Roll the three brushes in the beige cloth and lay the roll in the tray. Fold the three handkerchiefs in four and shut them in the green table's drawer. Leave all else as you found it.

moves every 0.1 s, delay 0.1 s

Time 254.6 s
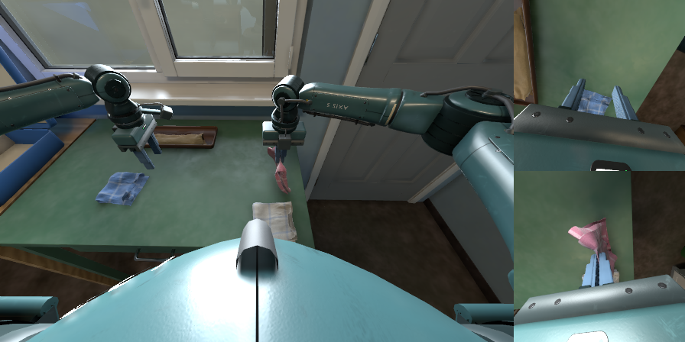C549 R521602350500600500600500499003e583541310 L429597344500600500498500400050e381536285 E500550

R505473490
R503475489
R502482490
R501489493
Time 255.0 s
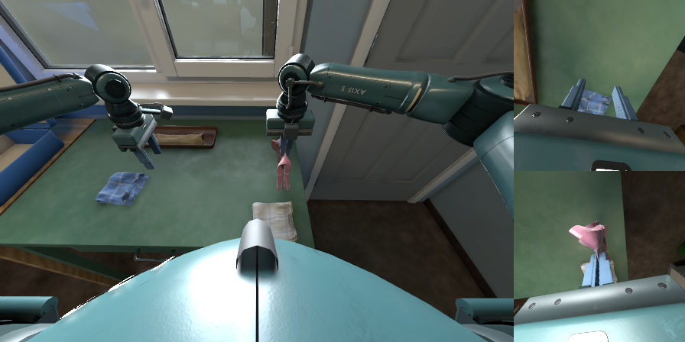C549 R522591346500600500600500499003e587536309 L429597344500600500498500400050e382536285 E500550

R500495497
hold
hold
hold
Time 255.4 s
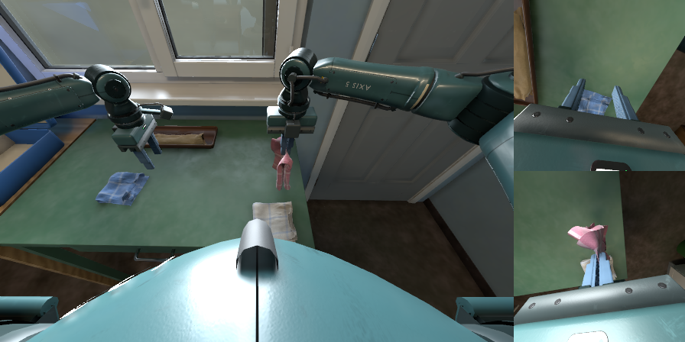C549 R522590345500600500600500499003e587535308 L429597344500600500498500400050e382536285 E500550

hold
hold
hold
hold
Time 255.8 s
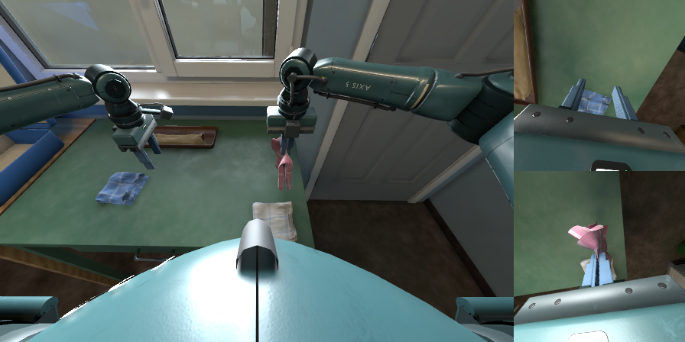C549 R522590345500600500600500499003e587535308 L429597344500600500498500400050e382536285 E500550

hold
hold
hold
hold
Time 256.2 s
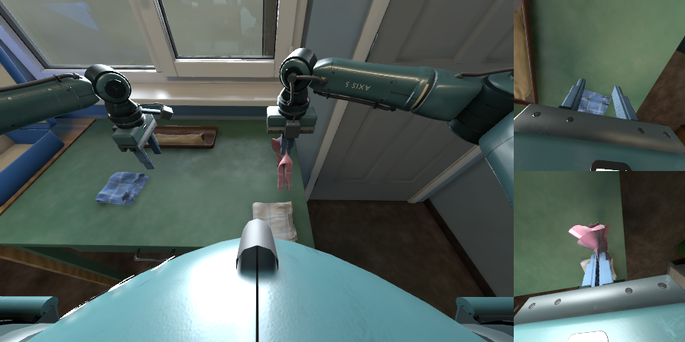C549 R522590345500600500600500499003e587535308 L429597344500600500498500400050e382536285 E500550

B497503500
B493508500
B489514500
B485520500
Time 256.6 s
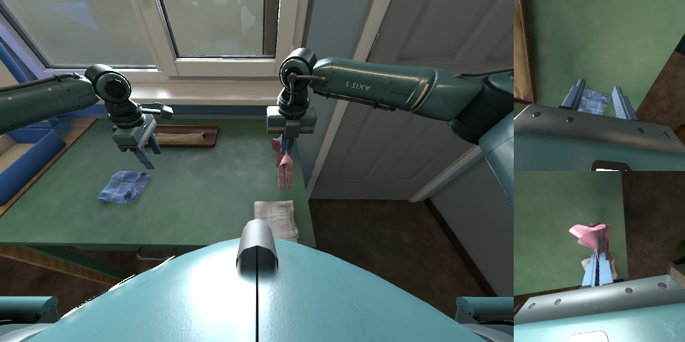C549 R522590345500600500600500499003e587535308 L429597344500600499498499400050e381536285 E500550

B481524500
B478528500
B475531500
B473534499
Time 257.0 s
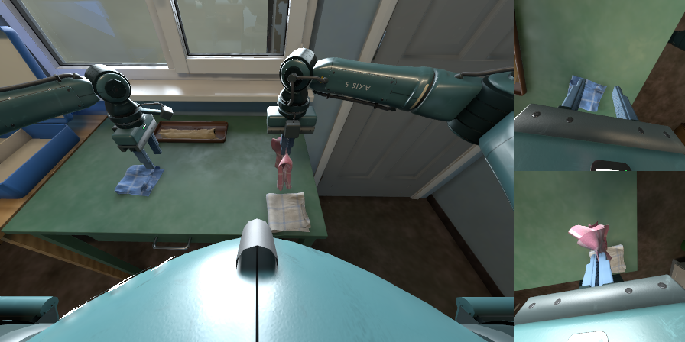C549 R522590345500600500600500499003e587535308 L429597344500600499498499400050e381536285 E500550

B471536499
B470537500
B470538500
B470538500
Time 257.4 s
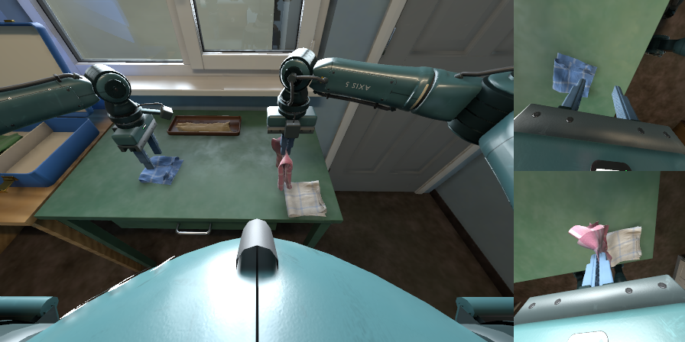C549 R522590345500600500600500499003e587535308 L429597344500600500498500400050e381536285 E500550

B471537500
B472535500
B474532500
B476529500
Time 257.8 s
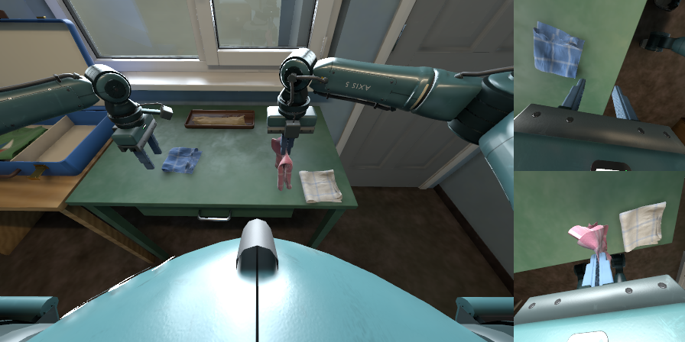C549 R522590345500600500600500499003e587535308 L429597344500600500498500400050e382536285 E500550

B480525500
B484521499
B487516499
B491511500
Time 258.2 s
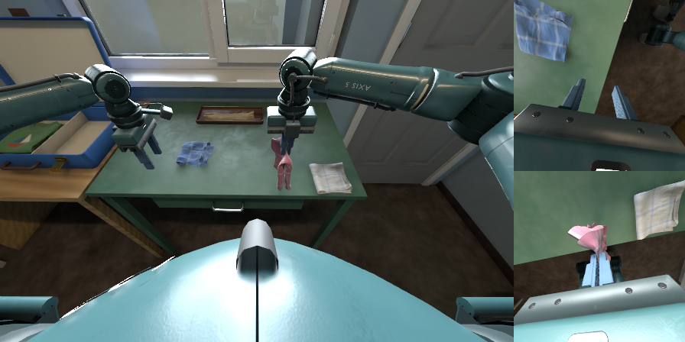C549 R523590345501600500600499499003e587535308 L429597344500600500498500400050e382536285 E500550

B495506500
hold
hold
hold
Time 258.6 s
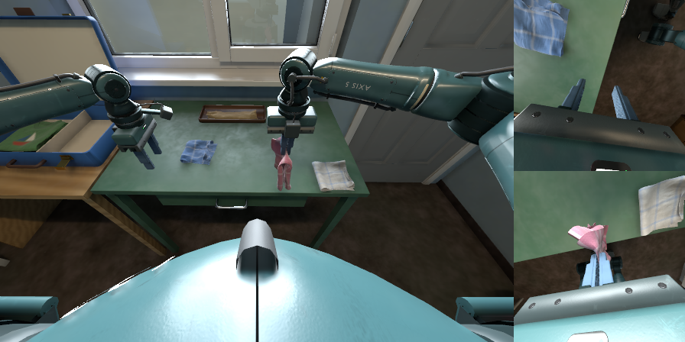C549 R522590345500600500600500499003e587535308 L429597344500600500498500400050e381536285 E500550

hold
hold
hold
hold
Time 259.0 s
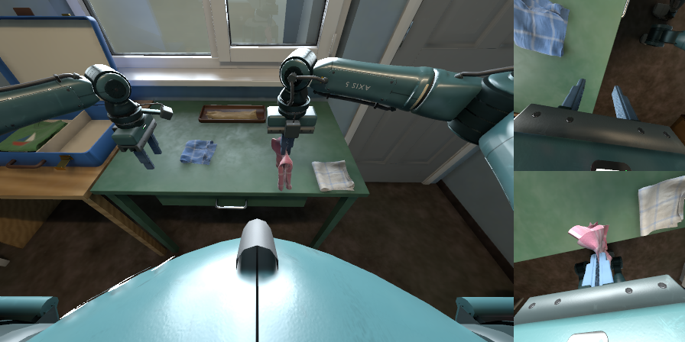C549 R522590345500600500600500499003e587535308 L429597344500600500498500400050e381536285 E500550

hold
hold
hold
hold
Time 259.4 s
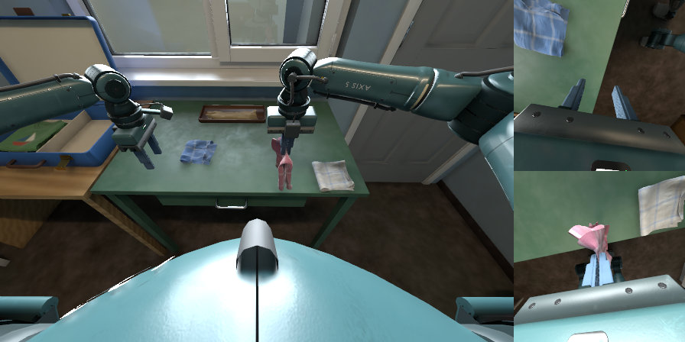C549 R522590345500600500600500499003e587535308 L429597344500600500498500400050e381536285 E500550

hold
hold
hold
hold
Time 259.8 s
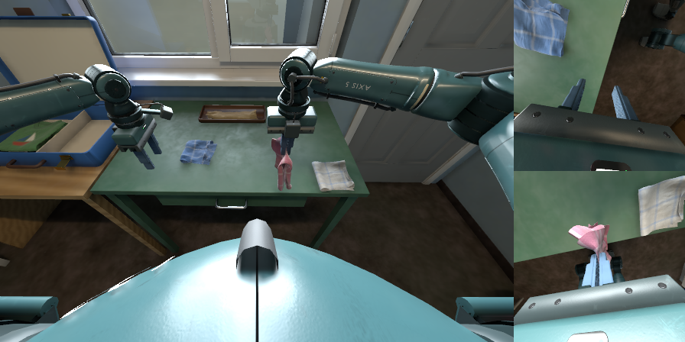C549 R522590345500600500600500499003e587535308 L429597344500600500498500400050e381536285 E500550

hold
hold
hold
hold
L503502496502500499494
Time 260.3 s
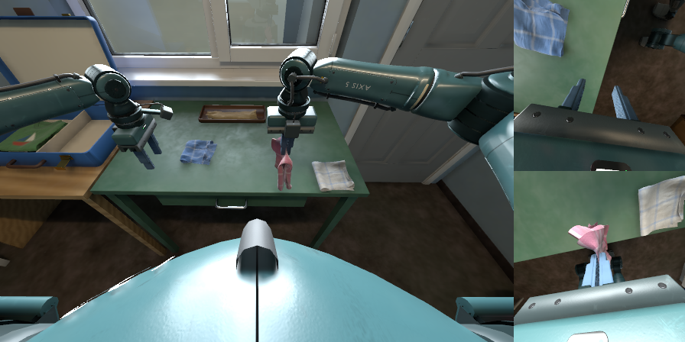C549 R522590345500600500600500499003e587535308 L429597344500600500498500400050e381536285 E500550

L507505491505500498500
L513511483509500496494
L518515477513500494494
L521518474515501493500
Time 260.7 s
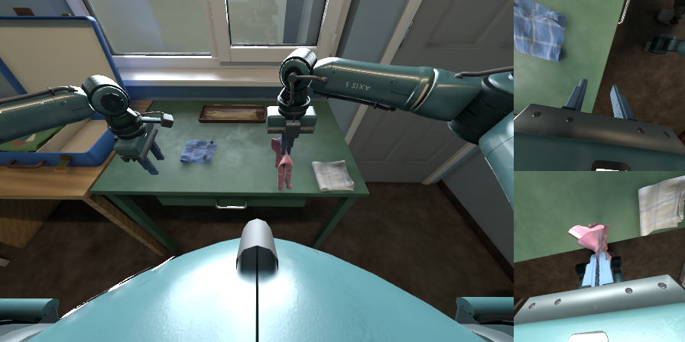C549 R522590345500600500600500499003e587535308 L434601338505599512499512401038e377538278 E500550

L523520475515501492494
L524522478515502492500
L524523480516502493500
L523523484516503494500
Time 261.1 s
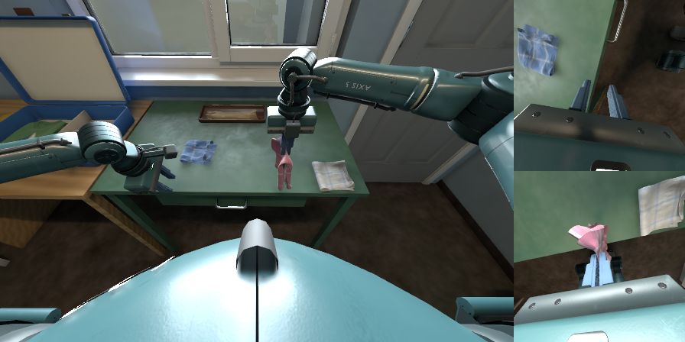C549 R522590345500600500600500499003e587535308 L444610328517593533499534406032e372543268 E500550

L523524486516503494500
L523525488517504494500
L523526489517504494500
L524528491517505495500
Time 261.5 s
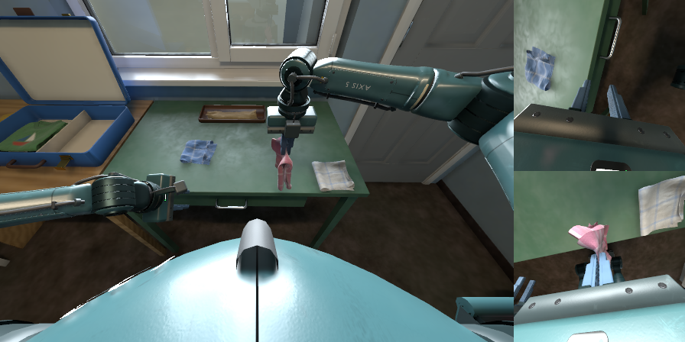C549 R522590345500600500600500499003e587535308 L454620322529580553500555417032e372550266 E500550

L524530493516505495500
L526533497516505496500
L527535502516505496500
L526534512514505497500
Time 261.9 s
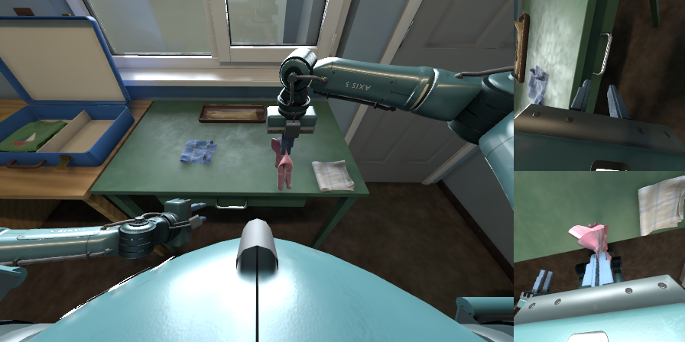C549 R522590345500600500600500499003e587535308 L465633320538564567500572431032e377566267 E500550

L522531520511504498500e521531512
L515522520507503498500
L509514513504502499500
L503506507
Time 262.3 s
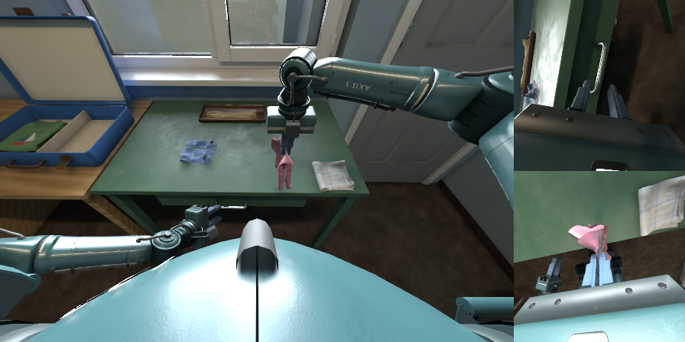C549 R522590345500600500600500499003e587535308 L472643327543555572500579439032e384576271 E500550

L501502503
hold
hold
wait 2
L501501502500500500494
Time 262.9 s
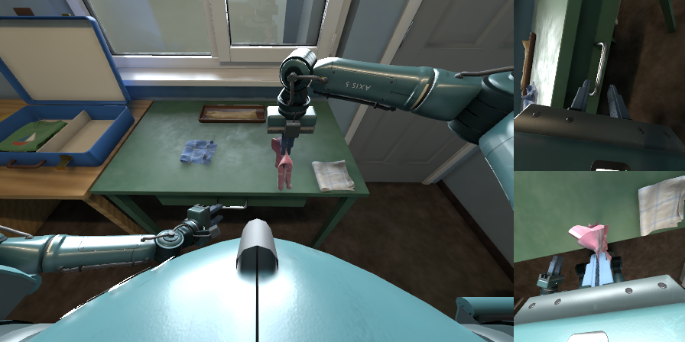C549 R522590345500600500600500499003e587535308 L473644327543555572499580440032e385576271 E500550

L503503505
L506506509500500500495
L508509513
L509510515
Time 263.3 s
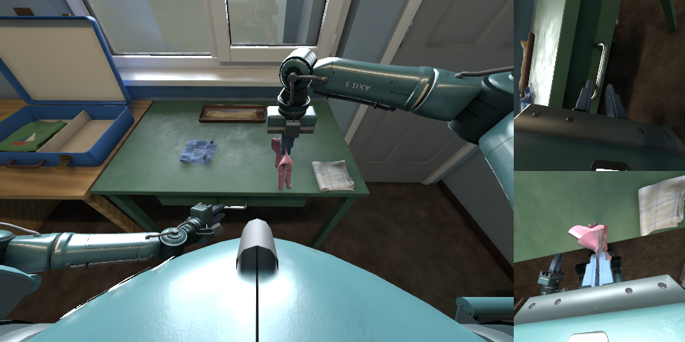C549 R522590345500600500600500499003e587535308 L475646331543555572499580440024e388578273 E500550

L509509514
L507507510
L504505507
hold
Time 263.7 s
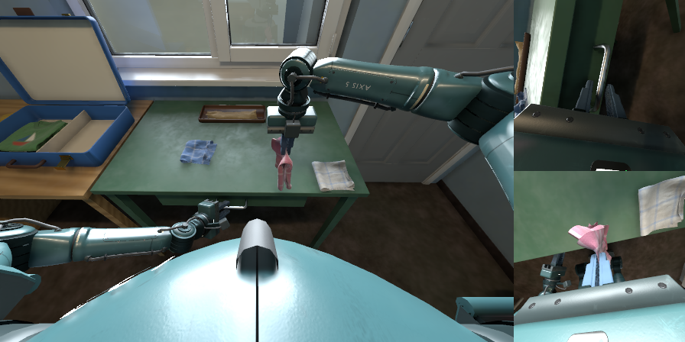C549 R522590345500600500600500499003e587535308 L478649335543555572499580440024e392581276 E500550

L501501501
hold
hold
L500500500500500500476
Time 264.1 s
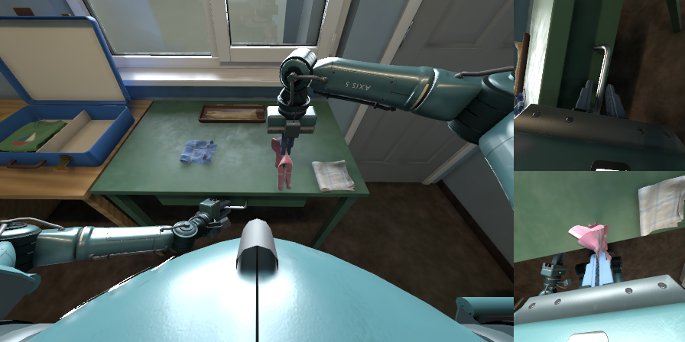C549 R522590345500600500600500499003e587535308 L478650336543555572499580440024e392581276 E500550

hold
hold
hold
hold
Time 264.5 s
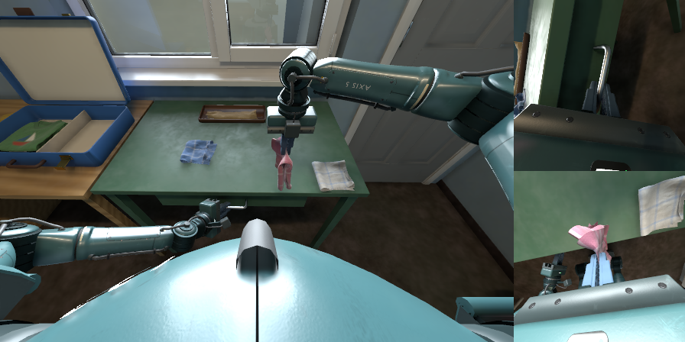C549 R522590345500600500600500499003e587535308 L478650336543555572499580440010e392581276 E500550

hold
L500500497
L500500494
L500500488498500500500
L500501482497500500500
L500501476497500500500
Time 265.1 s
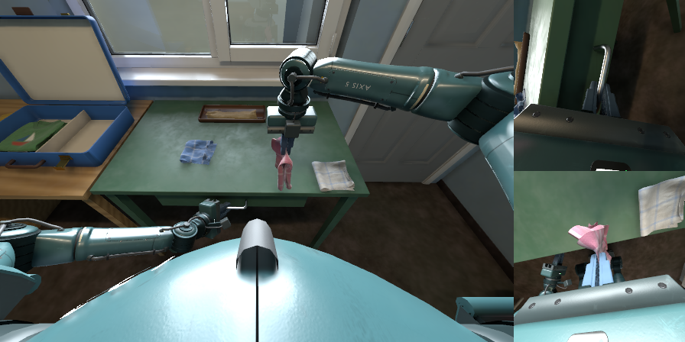C549 R522590345500600500600500499003e587535308 L478650334543555571499579439010e391581275 E500550

L500501473496500500500
L500501473e494496495
L500501474496500500500
L500501479496501500500
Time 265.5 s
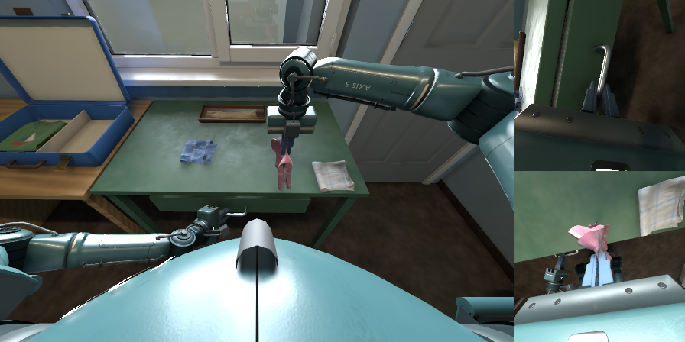C549 R522590345500600500600500499003e587535308 L478650327542557570500577437010e390581274 E500550

L500501483
L500501487
L500501488
hold
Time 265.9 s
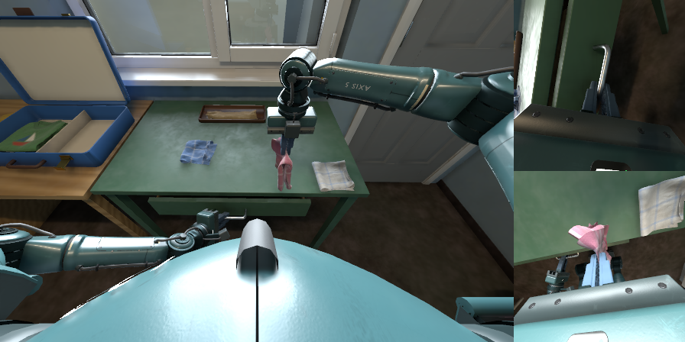C549 R522591345500600500600500499003e587535308 L478650325542558569499577436010e389580273 E500550

hold
L500501486497501499500
L500501481496501499500
L500501473495501499500
L500502467494501499500
